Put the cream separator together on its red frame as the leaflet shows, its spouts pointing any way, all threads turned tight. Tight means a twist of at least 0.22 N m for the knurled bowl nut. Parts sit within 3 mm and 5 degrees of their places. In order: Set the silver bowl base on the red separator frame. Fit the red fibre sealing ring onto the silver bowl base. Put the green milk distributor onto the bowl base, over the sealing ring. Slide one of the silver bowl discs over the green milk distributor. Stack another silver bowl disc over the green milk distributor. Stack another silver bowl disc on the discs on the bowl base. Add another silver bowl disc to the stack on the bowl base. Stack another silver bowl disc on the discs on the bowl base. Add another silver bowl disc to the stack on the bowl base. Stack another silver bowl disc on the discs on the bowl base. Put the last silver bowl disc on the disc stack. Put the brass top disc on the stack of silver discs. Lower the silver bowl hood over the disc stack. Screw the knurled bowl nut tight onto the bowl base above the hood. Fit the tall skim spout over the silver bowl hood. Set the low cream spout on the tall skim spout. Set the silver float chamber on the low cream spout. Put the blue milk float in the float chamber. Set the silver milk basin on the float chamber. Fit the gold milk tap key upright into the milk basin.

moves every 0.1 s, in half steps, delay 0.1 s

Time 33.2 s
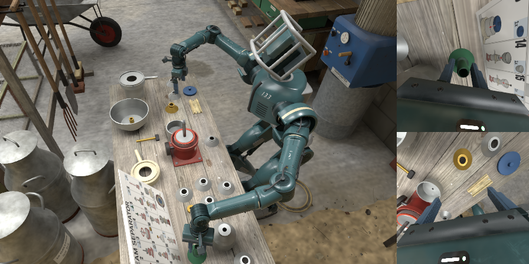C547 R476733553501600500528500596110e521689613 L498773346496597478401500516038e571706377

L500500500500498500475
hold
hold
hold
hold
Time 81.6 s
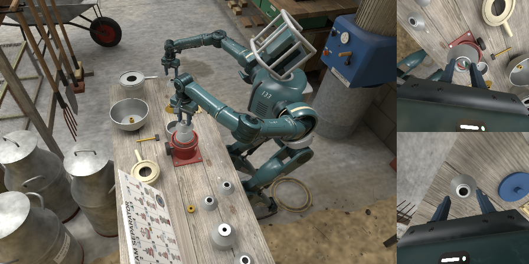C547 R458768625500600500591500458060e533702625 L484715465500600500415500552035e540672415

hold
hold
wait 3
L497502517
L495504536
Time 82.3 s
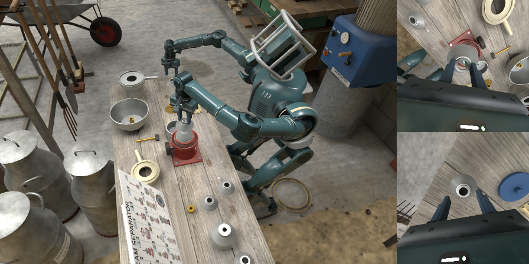C547 R458768625500600500591500458060e533702625 L484714465500600500415500552035e539672417

L492514553
L493528558
L496548538
L499560516
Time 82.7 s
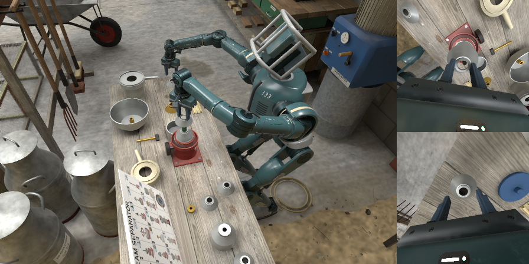C547 R458768625500600500591500458060e533702625 L483719476500600500415500552035e535674423

L500560503
L498552501e495516494
L500540500
L500534500
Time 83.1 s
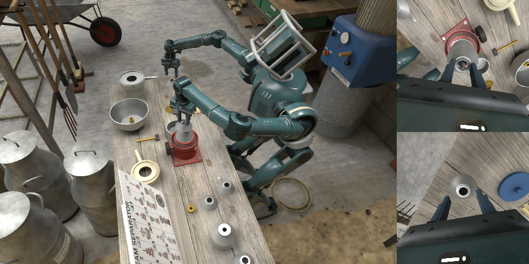C547 R458768625500600500591500458060e533702625 L483730477500600500415500552035e534678422

L500538500
L500542500
L500536500
L499524498
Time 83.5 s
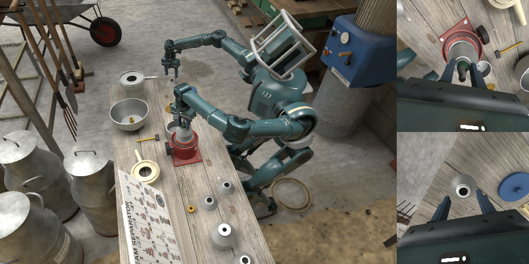C547 R458768625500600500591500458060e533701625 L483739477500600500415500552035e533682421

L499512498
L500504500
hold
hold
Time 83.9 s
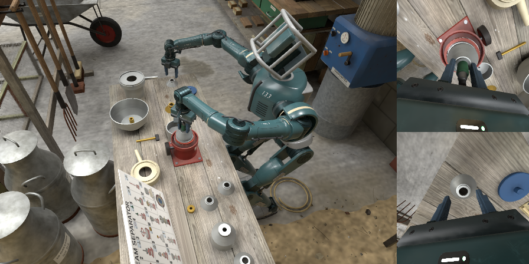C547 R458768625500600500591500458060e533701625 L483741477500600500415500552035e533683421

L500502500500500500513
hold
hold
hold
hold
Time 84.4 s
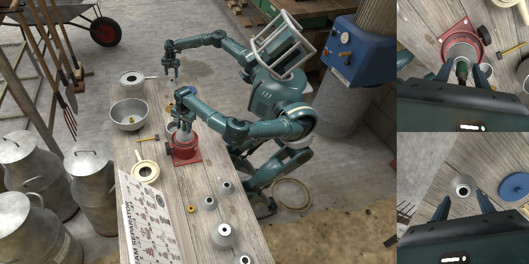C547 R458768625500600500591500458060e533701625 L483742477500600500415500552048e533683421

hold
R502514499 L500480500
R500526497499500498490 L500460497500500500512
R500532497 L497444482
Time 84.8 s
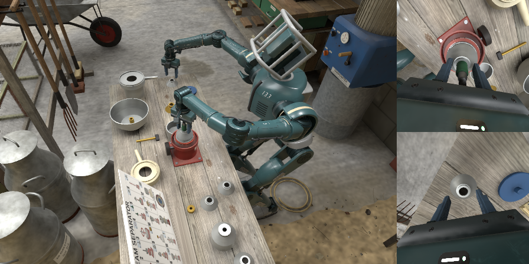C547 R458770625500600500591500458060e532702624 L483739477500600500415500552048e533681421

R500532497502500499500 L493442460500498500500
R500526500 L488460430500494500500
R500518500500500500473 L485486402500494500500
R500510500 L502512389500494500500
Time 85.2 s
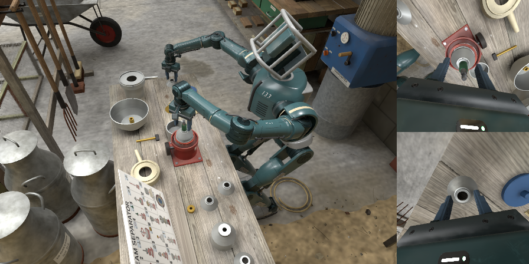C547 R458776624501600500591499458046e531704624 L481729466500600500413500550060e537678414

L526530394500494500500e548510420
R500500500 L553546414500494500500
L574558435
L588564447497496500500
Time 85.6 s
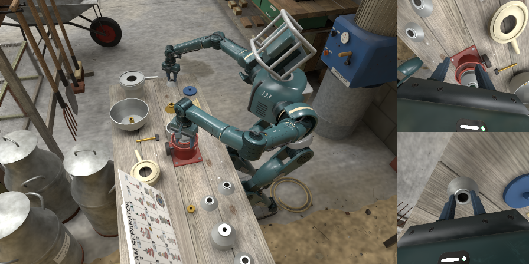C547 R458776624501600500591499458034e531704624 L489737445500600500411499546060e549682396

L590566451
L590564453500496500500
L590566453
L590566453
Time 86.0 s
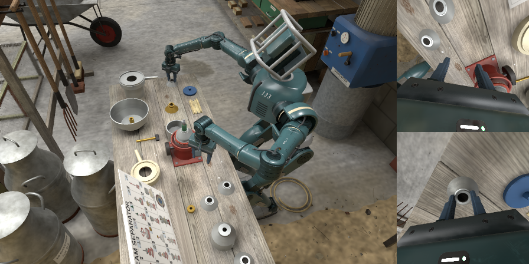C547 R458776624501600500591499458034e531704624 L506749436499600500410499544060e561687385

L588564455500498497500
L584558458499496498500e580526463
L571550462
L553538474500498500500
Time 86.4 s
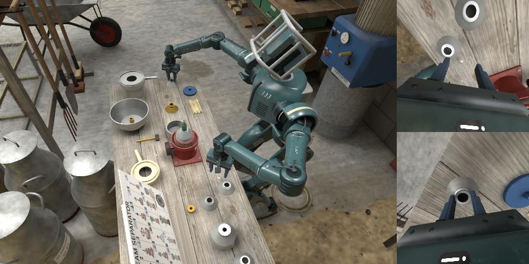C547 R458776624501600500591499458034e531704624 L525762427500600500410500543060e578694375

L534526482
L517512493
hold
hold
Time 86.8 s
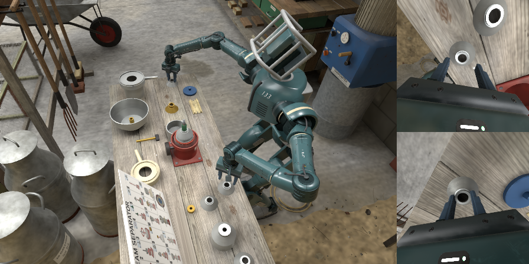C547 R458776624501600500591499458034e531704624 L533768423499600500409500542060e587698372

hold
hold
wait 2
R502482499
R501462494
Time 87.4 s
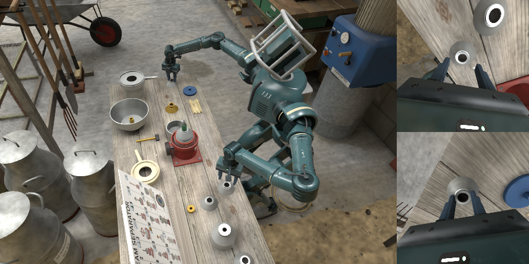C547 R458775624501600500591499458034e531704624 L533768423500600500409500542060e587698372

R505452476
R510454453500502500500
R515456427e512484506
R518458407500502500500e508484504
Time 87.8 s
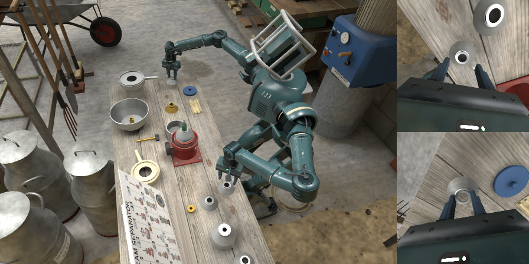C547 R460765615500600500590500457034e534701626 L533768423500600500409500542060e587698372

R522456395499502498500e499486498
R522456392499502498500
R522456389499502498500
R522454389
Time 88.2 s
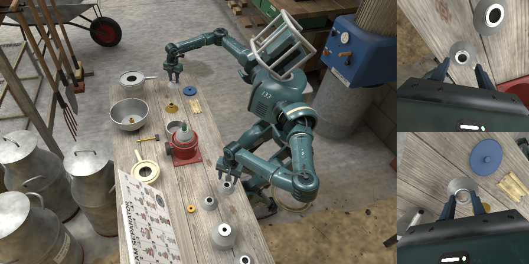C547 R465757595500600501590500456034e534699625 L533768423500600500409500542060e587698372

R522454389500504500500
R522454389
R524454388499502498500e463470467
R522454389497502500500e461464461
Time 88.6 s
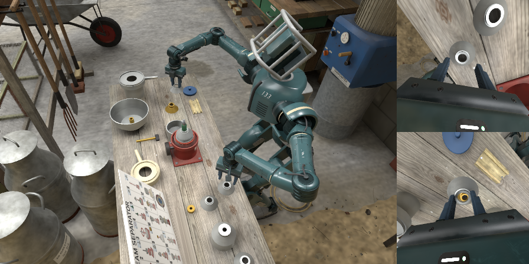C547 R470747571500600501589501454034e528695621 L533768423500600500409500542060e587698372

R524454391
R524456391500504500500
R522456392
R522454389
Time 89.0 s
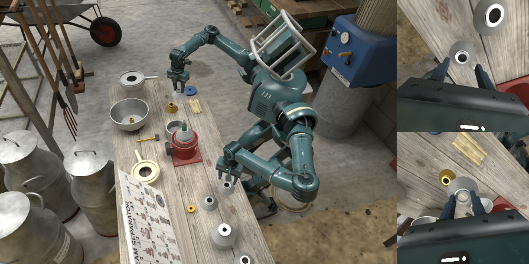C547 R475737548500600501588501452034e519688611 L533768423500600500409500542060e587698372

R522454389499502498500
R522454392500504500500e465458422
R522454392e471456417
R524454391498502501500e475460412
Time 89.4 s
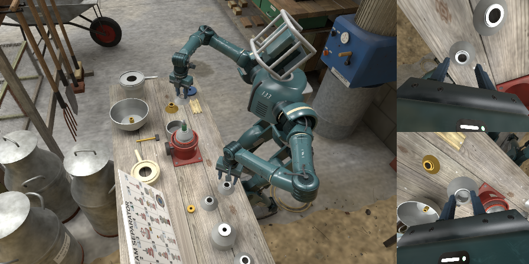C547 R481726521500600501587501450034e509678590 L533768423500600500409500542060e587698372

R522456389
R522456392500504500500
R519458401
R517464415498502501500
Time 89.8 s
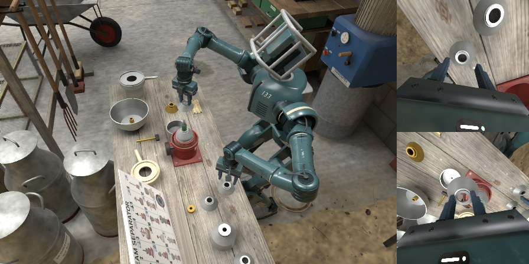C547 R486717498500600501586501449034e505671570 L533768423500600500409500542060e587698372

R514474438 L500500500
R509484458
R503492480
hold
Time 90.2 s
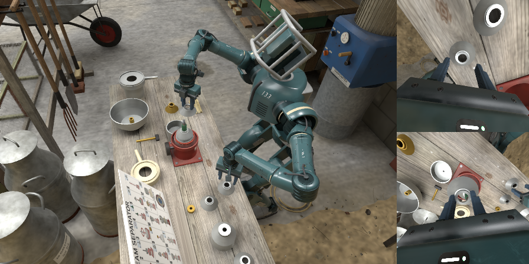C547 R488713488500600500586500448034e505669561 L533768423500600500409500542060e587698372

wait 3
R500500500
hold
hold
R492500486
R485504469
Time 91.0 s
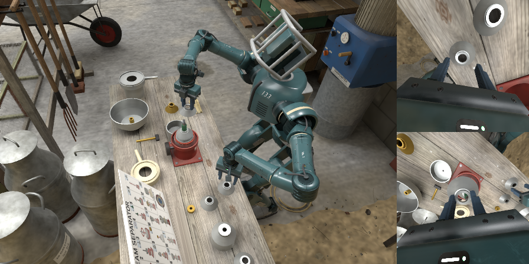C547 R488713488500600500586500448034e506669561 L533768423500600500409500542060e587698372

R478514454
R478526449
R483544463
R493558483
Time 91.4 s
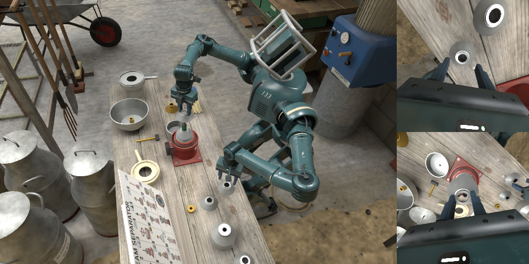C547 R484717478500600500586500448034e505672550 L533768423500600500409500542060e587698372

R498560497
R500552500e494516505
R500542500
R500534500
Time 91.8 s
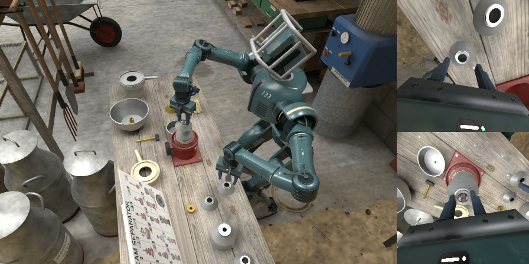C547 R483728477500600500586500448034e503676550 L533768423500600500409500542060e587698372

R500534500
R500536500
R500530500
R500522503
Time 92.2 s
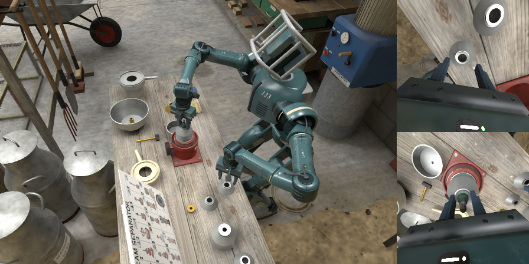C547 R483736477500600500586500448034e502680550 L533768423500600500409500542060e587698372

R501512502
hold
R500502500
hold
R500502500500500500513
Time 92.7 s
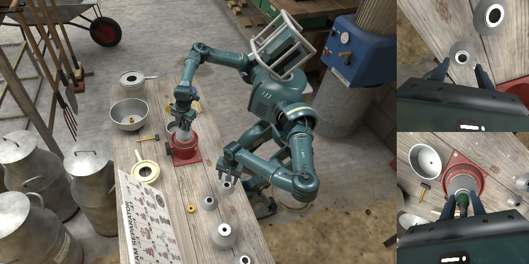C547 R483738477500600500586500448034e501680551 L533768423500600500409500542060e587698372

hold
hold
hold
hold
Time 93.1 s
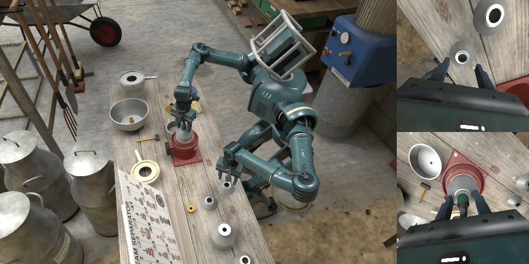C547 R483738477500600500586500448047e501681551 L533768423500600500409500542060e587698372

hold
R500480500 L500514500
R500460503500500500513 L502528499500500500491
R503450520 L502538499
R508458544 L500538497
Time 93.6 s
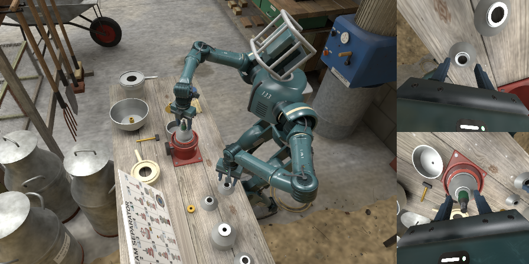C547 R484732479500600500586500448059e502677552 L534773423500600500409500542051e586700372

R511482576 L500530500
R514510599 L500520500500500500472
R508532611 L498512501
R497544614502502499500 L500504500
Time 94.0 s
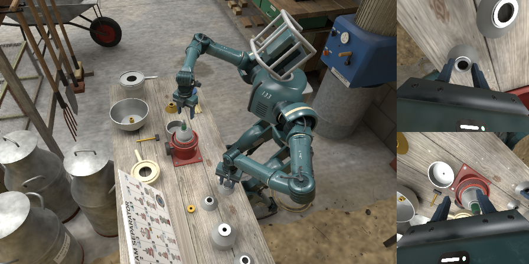C547 R486731496499600500586501448060e503676566 L533778422500600500409500542038e585701373

R481556606502508499500e516526595
R465566598502514499500e517530580
R454574589502518499500
R446576582502518499500
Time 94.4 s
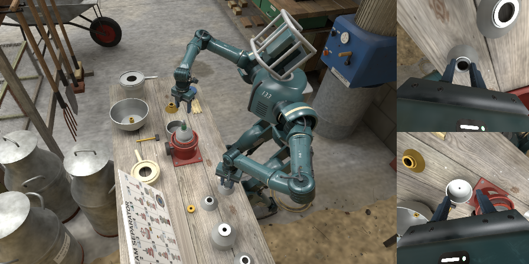C547 R480743518500600500582500442060e505682587 L533778422500600500409500542033e585701373

R445574583500518500500
R447570586500522500500
R453562594500534500500
R459552602501544502500
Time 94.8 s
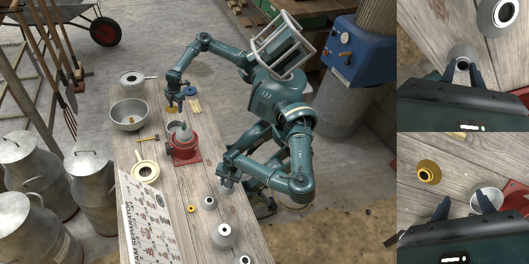C547 R468759536501600500571500430060e508691597 L534778422500600500409500542033e585701373

R466536602501550502500e529516546
R475524593500550500500e530504540
R484512569500540500500e520506527
R492506546500526500500e514508519
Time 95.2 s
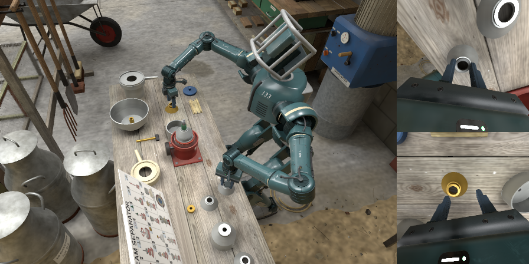C547 R461767558500600500540500408060e515696608 L533778422500600500409500542033e585701373

R497504522501512502500e507504510
R498500507501504502500e501500502
Re499498498
hold
